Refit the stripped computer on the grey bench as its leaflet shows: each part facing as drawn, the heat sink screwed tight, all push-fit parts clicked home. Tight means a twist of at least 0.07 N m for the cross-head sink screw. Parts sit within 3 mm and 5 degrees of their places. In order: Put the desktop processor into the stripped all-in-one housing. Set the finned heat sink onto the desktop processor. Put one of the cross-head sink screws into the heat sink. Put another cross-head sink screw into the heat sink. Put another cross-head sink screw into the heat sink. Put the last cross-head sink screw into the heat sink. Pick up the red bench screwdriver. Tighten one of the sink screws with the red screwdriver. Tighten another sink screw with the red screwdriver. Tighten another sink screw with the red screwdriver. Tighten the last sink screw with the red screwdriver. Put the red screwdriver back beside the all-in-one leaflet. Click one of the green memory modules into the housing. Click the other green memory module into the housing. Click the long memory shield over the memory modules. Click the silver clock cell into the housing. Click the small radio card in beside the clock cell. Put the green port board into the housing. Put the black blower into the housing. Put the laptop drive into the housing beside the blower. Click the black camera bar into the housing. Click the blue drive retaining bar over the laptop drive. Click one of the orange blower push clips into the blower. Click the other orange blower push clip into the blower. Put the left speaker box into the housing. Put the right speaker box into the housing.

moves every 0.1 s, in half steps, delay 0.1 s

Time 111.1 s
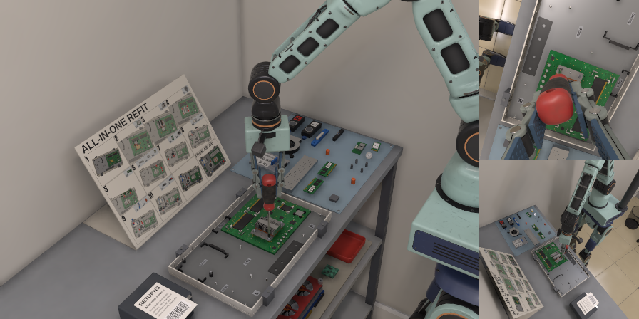C536 R506720520502600499402503519030e568591511

R502504499502616499500
R502504499499616498500
R502504499499616498500
R502504499502616499500
R500504497500618497500
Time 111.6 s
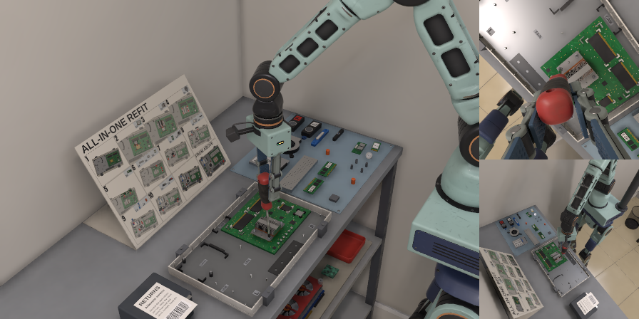C536 R506720520500600498470502595030e567590505

R502504499499616498500e492502466
R502504499500616500500
R500504497502616499500
R499504498500614497500
R499504498499616498500
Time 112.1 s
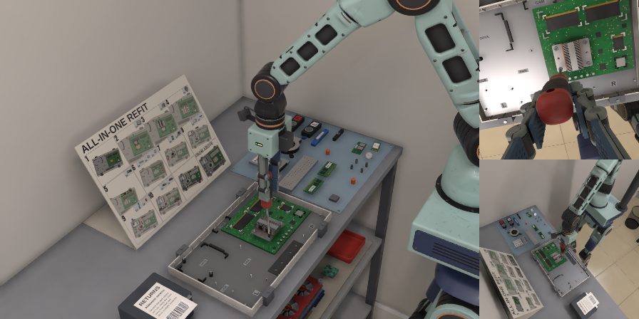C536 R506720520499600499570502572030e566591496

R502504499500616500500
R500504497500614500500
R499504498500616500500
R499504498500616500500
R500504500500616500500
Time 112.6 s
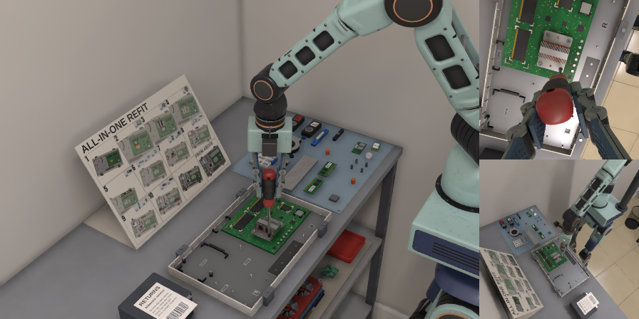C536 R506720520499600501596502473030e564592488

R500504500500616500500
R499504498500614500500e484520452
R499504498502616499500
R499504498503616500500
R498504501503616500500
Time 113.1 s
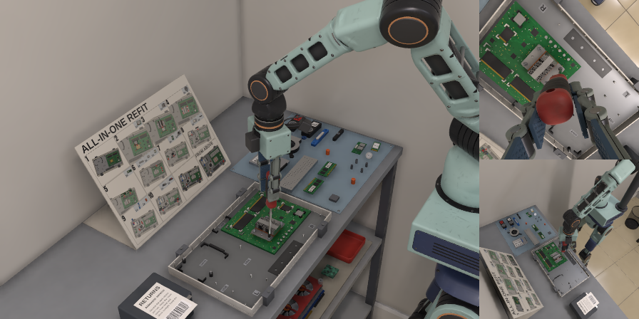C536 R506720520500600501522501402030e560597476

R498502501502608499500
R498492501502568499500
R500484500503518500500
R500486500501458502500
R500494500500410500500
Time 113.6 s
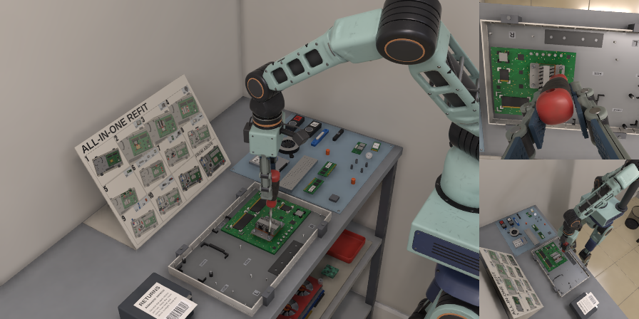C536 R506718520501600502486502401030e560598472

R500500500499392498500
R499500498500390500500
R500498500498390501500
R500498500497386500500
R500500500499386498500
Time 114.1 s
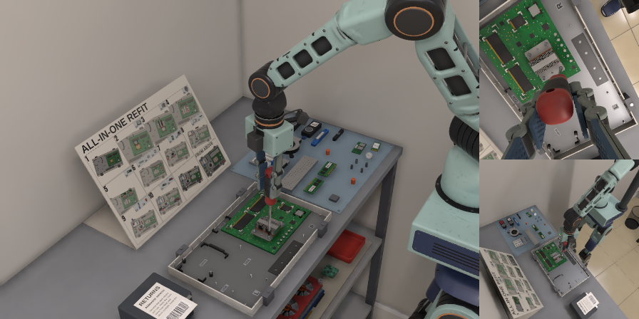C536 R506718520499600501579501439030e564593484

R499500498500388500500
R500500500498390501500
R501498502498388501500
R500500500500386500500
R502500499500388500500e503498523
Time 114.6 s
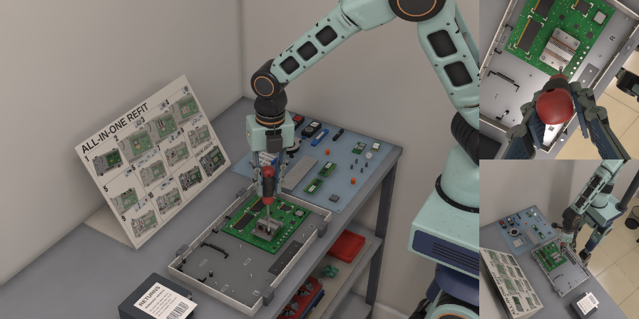C536 R506718520498600499592502539030e567590494

R500500500499388498500
R500498500499388498500
R500500500500388500500
R502500499498390501500
R500500500500390500500
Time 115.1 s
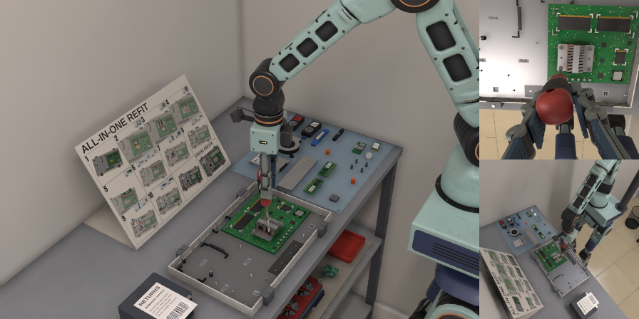C536 R506718520500600498509502600030e568590501

R500500500500388500500
R500500500499386498500
R501500502500388500500
R498500501498388501500
R500500500498388501500
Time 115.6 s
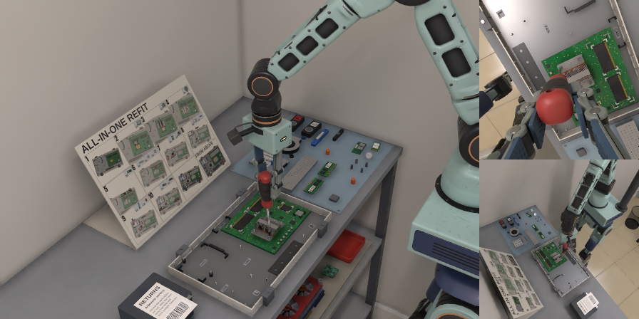C536 R506718520502600498417503556030e569590508

R500500500500388500500e502502516
R500500500500390500500
R500498500500388500500
R500498500498388501500
R500500500498386501500
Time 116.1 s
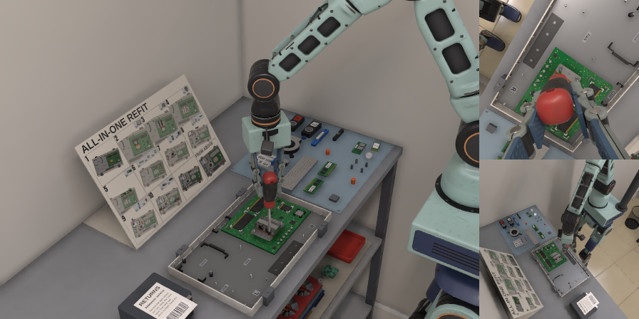C536 R506718520502600501411502454030e570591514

R500500500500388500500
R500500500500390500500
R500502500497396500500
R500510500497434500500
R500518500500486500500
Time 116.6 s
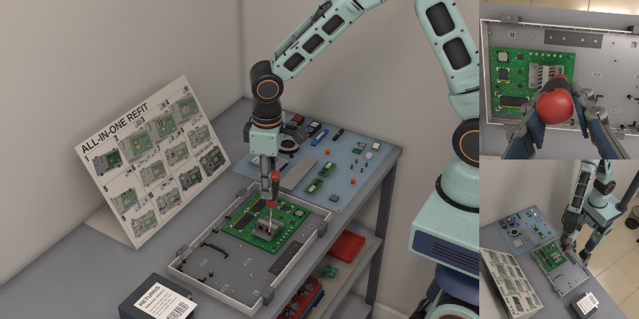C536 R506719520501600501483502402030e571592520

R499514498500542500500
R500506500500578500500
R500506500500560500500
hold
hold
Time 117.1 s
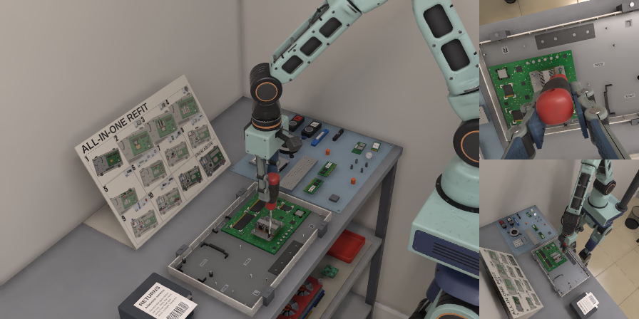C536 R506720520502600501447502415030e570592518

R500506500500502500500
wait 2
R500506500500548500500
R500506500500596500500
R500506500502614499500
R500506500502616499500
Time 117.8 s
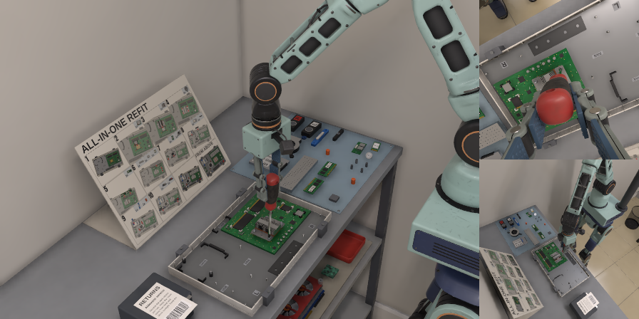C536 R506720520502600500415502447030e569592515

R502506499502616499500
R502506499500616500500
R502506499500616500500
R502506499500616497500
R502504499500614497500
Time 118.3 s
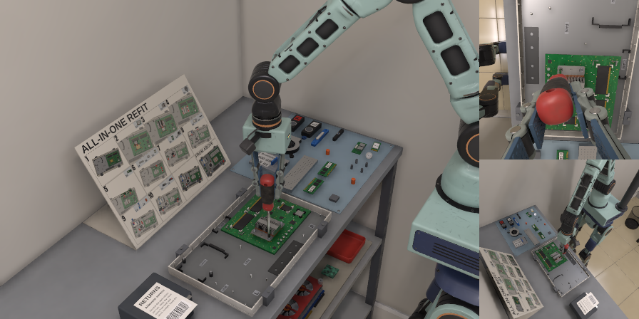C536 R506720520502600498413502550030e568591509

R502504499500616497500
R502504499500616500500
R502504499500616500500
R500504497499618498500
R499504498499618498500
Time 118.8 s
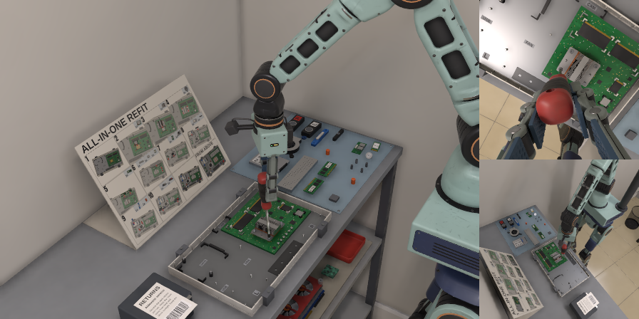C536 R506720520499600497502503600030e567591502

R500504497499614498500
R500504497500616500500
R500504497500614500500
R499504498500616500500e488506461
R499504498500614500500
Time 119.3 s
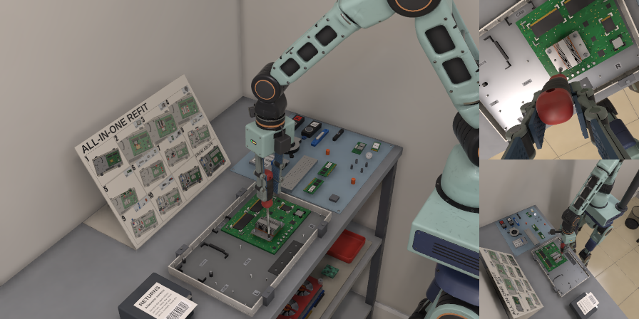C536 R506720520498600499589502546030e565591494

R499504498500616500500
R497504500500618500500
R497504500500616500500
R497504500501616502500
R499504498501614502500
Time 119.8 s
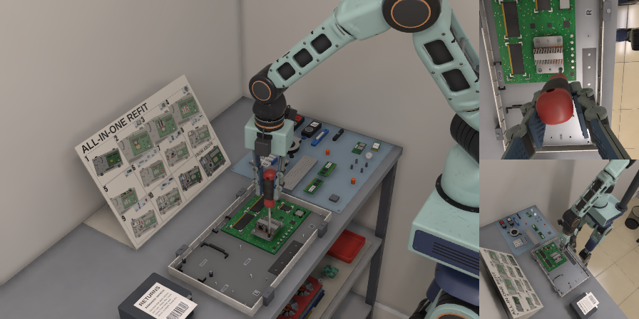C536 R506721520500600501582501443030e562594484

R497504500501616502500
R497504500501614502500
R497504500501614502500e482526451
R498502501503606500500
R497494500503570500500
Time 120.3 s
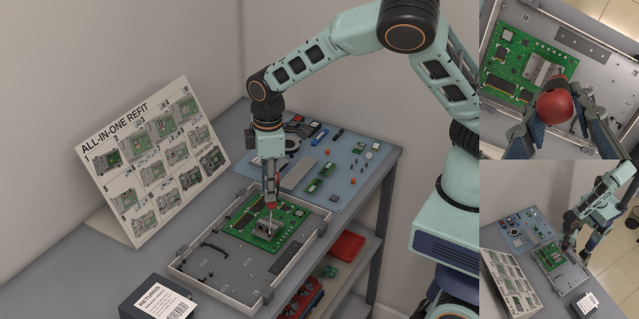C536 R506721520501600501490501400030e558599473

R497484500503518500500
R498484501501458502500
R500494500500410500500
R500500500500390500500
R500500500498388501500
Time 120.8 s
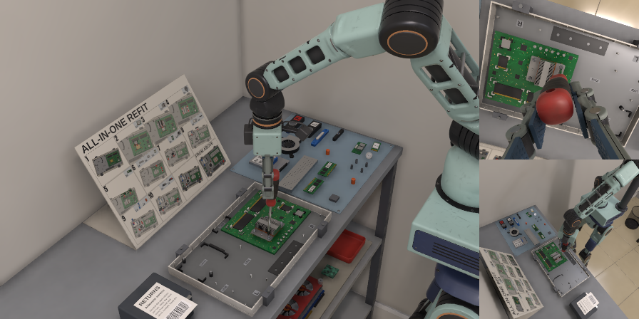C536 R506719520501600503516502401030e561596477

R500498500498388501500
R500498500500388500500
R502500499499388498500
R502500499499388498500
R500500500500388500500
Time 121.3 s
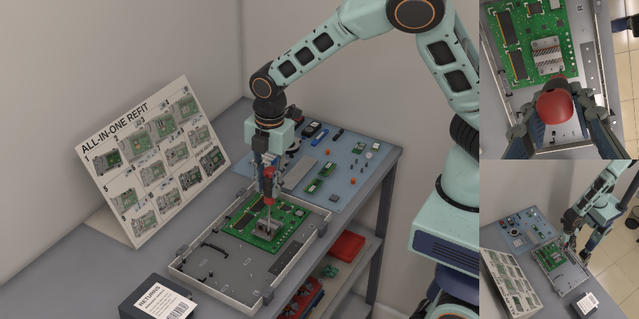C536 R506719520499600501594502466030e565591488

R500500500498388501500
R500500500498388501500
R501500502500386500500e505498526
R500498500500388500500
R500498500499388498500
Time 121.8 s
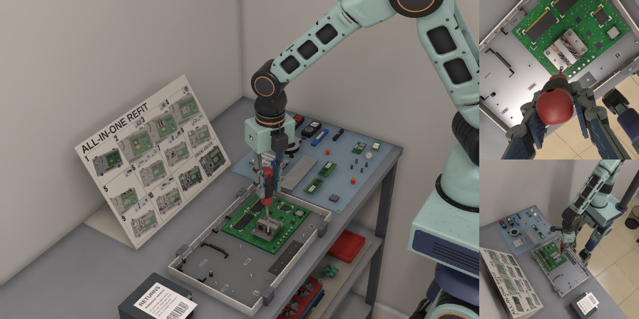C536 R506719520498600498575502566030e567590497

R501500502500386500500
R503502500500388500500
R502500499500388500500
R500500500500386500500
R500500500500388500500
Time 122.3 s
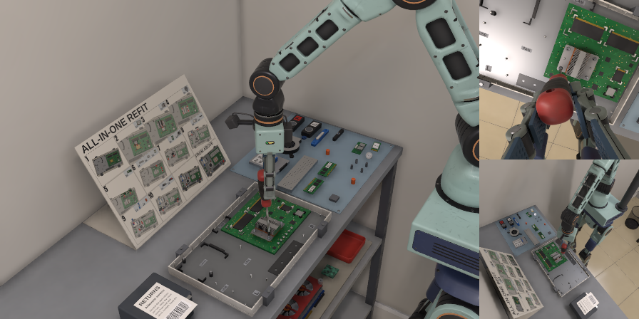C536 R506719520501600498477502597030e568590504

R500498500498388501500
R498498501498388501500e501502517
R498500501500388500500
R500500500500388500500
R500500500500386500500
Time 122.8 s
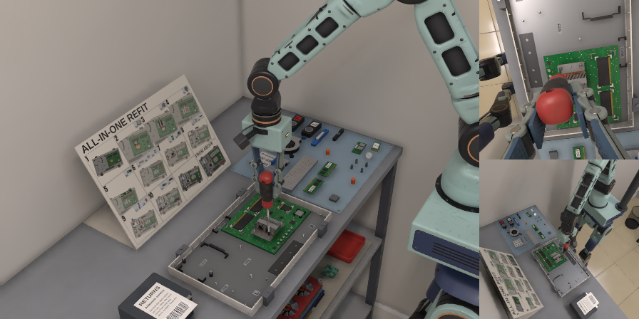C536 R506718520503600499404503527030e569591510

R500500500500388500500
R500500500500388500500
R500500500498388501500
R500500500498388501500
R500500500498388501500
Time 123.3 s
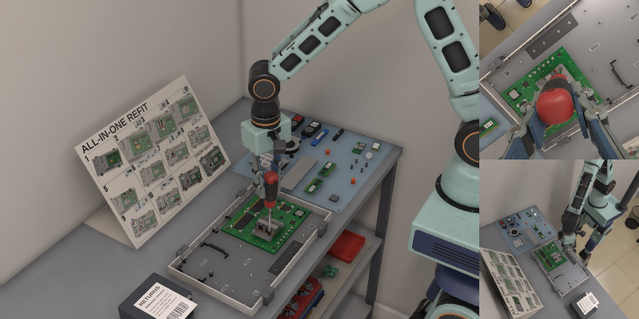C536 R506718520502600501430502428030e570591517

R500502497500396500500
R500510500500436500500
R500516500500484500500e493510518
R500514500500540500500
R500508500500578500500
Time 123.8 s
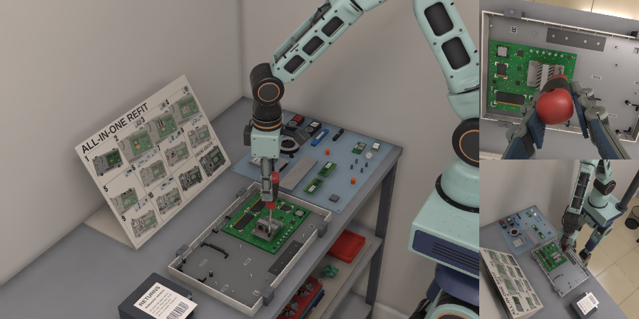C536 R506720520501600502478502403031e570593521

R500506500500558500500
R500506500500522500500
hold
hold
R500506500500548500500
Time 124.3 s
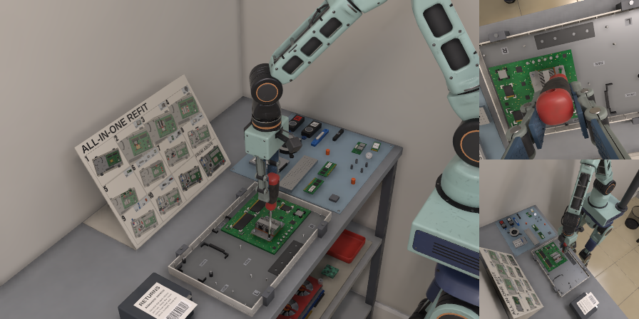C536 R506720520502600501447502415030e570592519

R500506500500596500500
R500506500502616499500
R502506499502616499500
R502506499500616500500
R502506499500616500500
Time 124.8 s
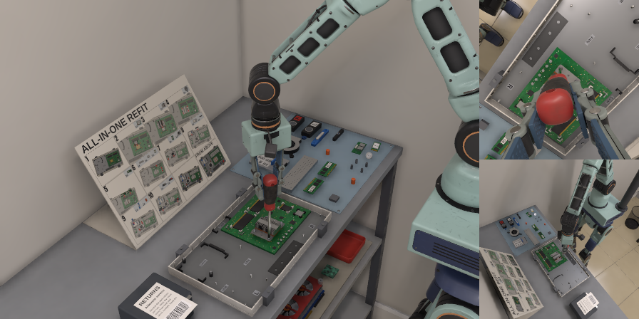C536 R506720520502600500401502487030e568591513

R502506499499616498500
R502506499500616497500
R502506499500616497500
R502506499499616498500
R500504497500614500500e493500468
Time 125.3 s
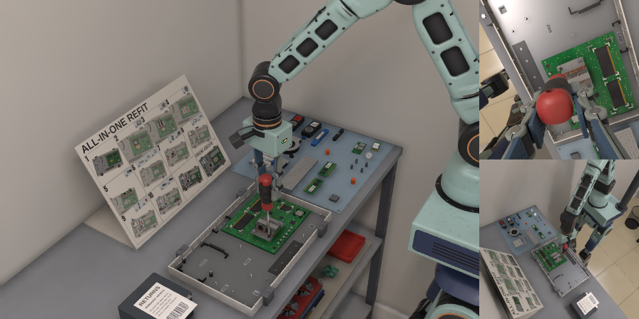C536 R506720520501600497441503581030e568591507

R500504497500616497500
R499504496500614497500
R500504497500616500500
R500504497500616500500
R499504498500616500500
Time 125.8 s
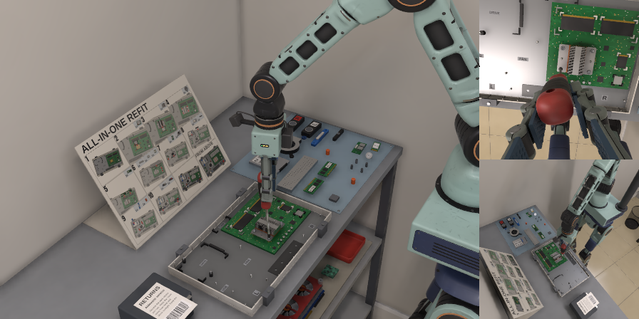C536 R506721520499600498543502590030e566591499

R499504498500616500500
R499504498500614500500
R499504498500614500500
R499504498500616500500
R499504498500618500500e487512457
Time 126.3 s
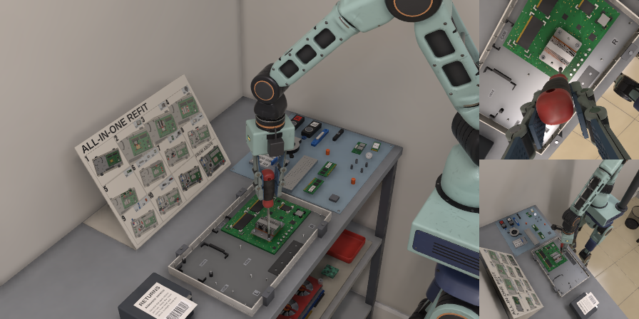C536 R506721520498600500600502505030e565592490

R497504500500616500500
R497504500501616502500
R497504500501616502500
R498504501501616502500
R498504501500616500500
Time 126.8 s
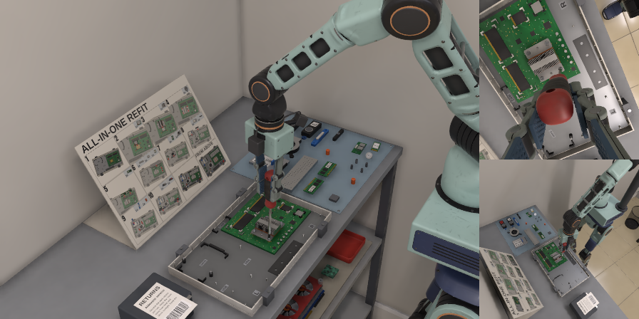C536 R506721520500600501552501414030e561595480

R497504500503616500500
R497502500503608500500
R498494501503568500500
R498484501501518502500
R498486501501458502500
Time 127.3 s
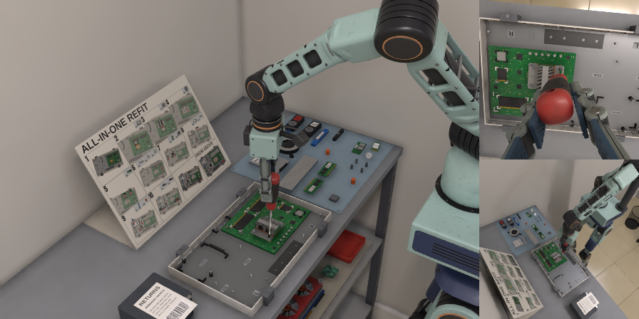C536 R506720520501600502472502404030e559599472

R500494497500410500500
R499498498500392500500e513480533
R500498500500390500500
R502500499500388500500
R500500500500386500500
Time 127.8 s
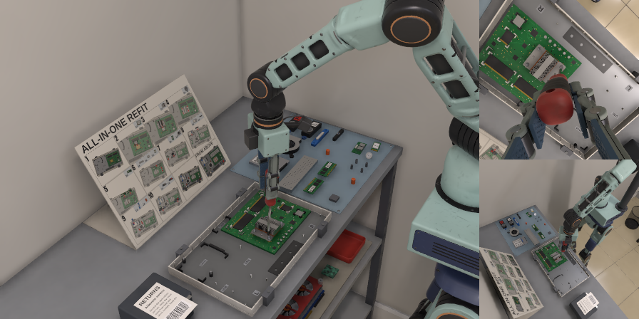C536 R506719520499600502555502416030e563593481

R500498500499386498500
R500498500499388498500
R500500500498388501500
R502500499498390501500
R502500499500388500500
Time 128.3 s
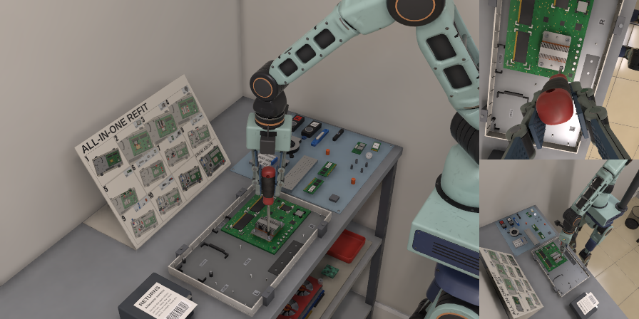C536 R506719520498600500600502509030e566590492

R502500499500388500500
R500500500499388498500
R501498502499386498500e503500523
R501500502498386501500
R500500500498390501500
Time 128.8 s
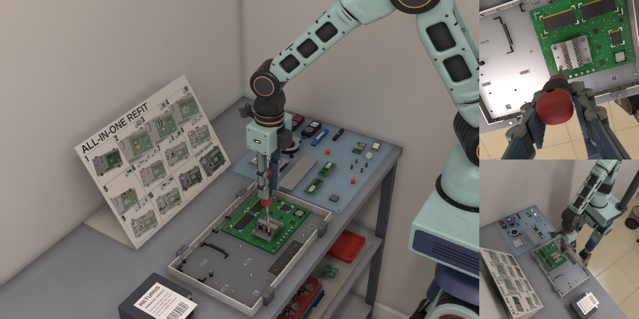C536 R506719520499600497540503592030e568590500

R501500502500388500500
R500500500500388500500
R500500500500388500500
R500500500500388500500
R498500501498388501500
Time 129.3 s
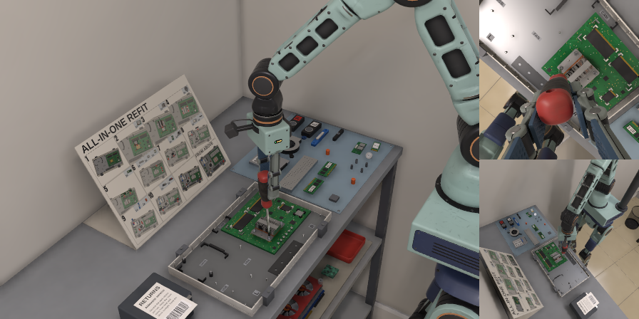C536 R506719520502600498439503579030e568590507

R498500501498386501500
R501500502500386500500
R500500500500388500500e504502515
R500500500498388501500
R499500498498388501500
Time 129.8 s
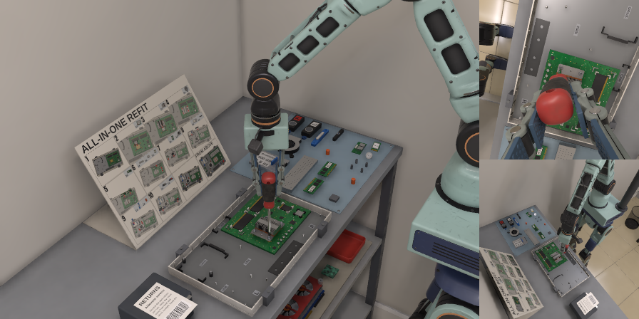C536 R506719520503600500401503485030e569591513

R500500500500386500500
R500500500500388500500
R499500498498388501500
R500500500498396501500
R500508500498434501500
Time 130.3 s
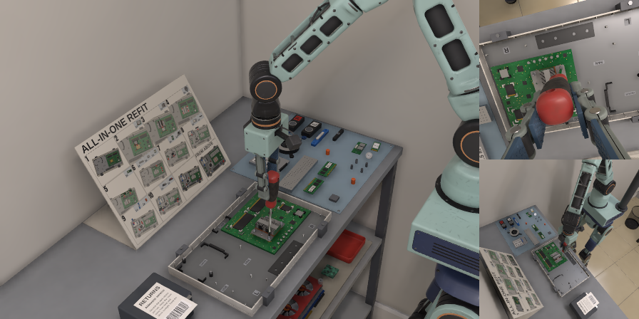C536 R506719520502600502466502406030e571592520

R500518500500486500500e493508518
R500514500500542500500
R500506500500578500500
R500506500500558500500
R500506500500522500500
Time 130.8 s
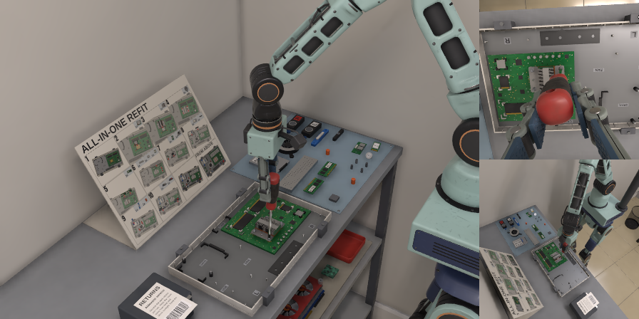C536 R506721520502600502450502413031e570592520

R500506500
hold
R500506500500508500500
R500506500500542500500
R500506500500578500500
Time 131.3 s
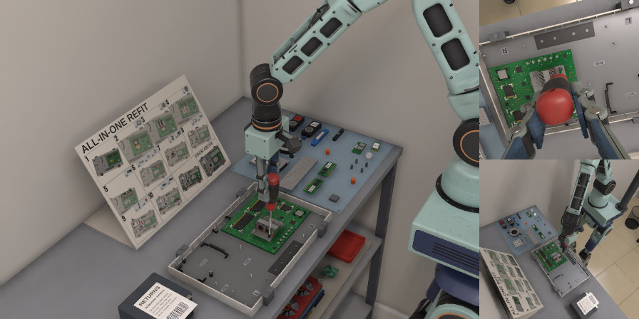C536 R506721520502600501442502419030e570592519

R500506500499594498500
R500506500499600498500
R502506499502600499500
R502506499502600499500
R503506500500602500500
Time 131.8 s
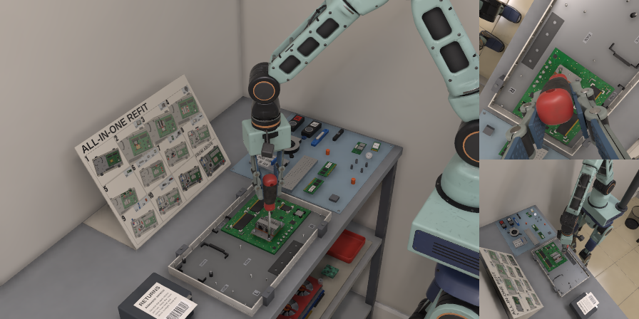C536 R506721520503600500400503492030e568592513

R503506500500602500500
R502506499499602498500
R502506499500594497500
R502506499500562497500
hold
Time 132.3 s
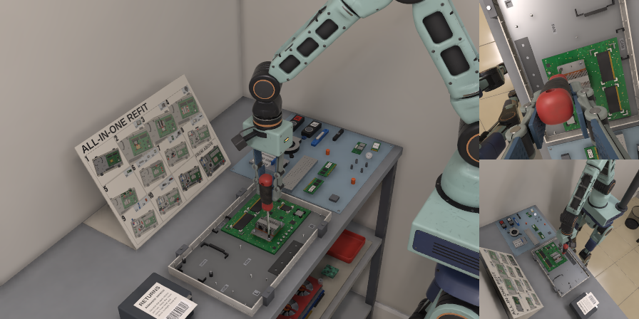C536 R506721520501600498427502569031e568591509

R503504500499510498500
hold
R503502500500504497500
R502486499500488497500
R501468502500466497500
